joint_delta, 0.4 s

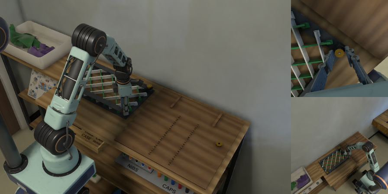R joints 7 32 14 112 -11 37 -127, 480 38 54, -1 1 -100, -63 -77 0, 38. Torso joints 331. Base. Camera -387 -668 1147, 61 41 -67, 55 -83 0

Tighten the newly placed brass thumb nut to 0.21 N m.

R458495449503545491676462 B500500500
